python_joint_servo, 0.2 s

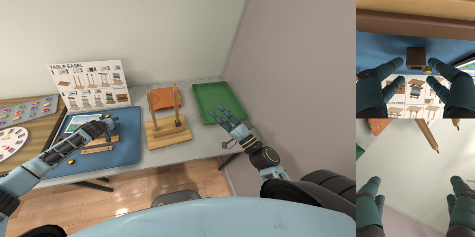R joints -46 16 17 136 127 -24 -148, 406 -242 250, 91 40 14, -37 61 70, 112, tips 19 -66 131, 19 66 131, -19 66 131, -19 -66 131. L joints 35 53 -59 91 19 -46 -28, 594 320 39, 69 9 -72, -13 99 0, 40, tips 19 28 131, 19 -28 131, -19 -28 131, -19 28 131. Torso joints 726. Base. Camera 124 -12 637, 58 -10 -81, -17 -99 0
right.servo_j([-0.808, 0.274, 0.299, 2.376, 2.225, -0.427, -2.574])
right.gripper.move(0.112)
right.move_thumb(0.019, -0.066, 0.131)
right.move_index(0.019, 0.066, 0.131)
right.move_middle(-0.019, 0.066, 0.131)
right.move_ring(-0.019, -0.066, 0.131)
left.servo_j([0.604, 0.928, -1.037, 1.597, 0.328, -0.799, -0.480])
left.gripper.move(0.040)
left.move_thumb(0.019, 0.028, 0.131)
left.move_index(0.019, -0.028, 0.131)
left.move_middle(-0.019, -0.028, 0.131)
left.move_ring(-0.019, 0.028, 0.131)
torso.move(0.726)
base.move(0.000, 0.000, 0.000)

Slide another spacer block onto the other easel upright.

left.gripper.move(0.021)
left.move_thumb(0.019, 0.021, 0.129)
left.move_index(0.019, -0.016, 0.128)
left.move_middle(-0.019, -0.016, 0.128)
left.move_ring(-0.019, 0.015, 0.128)
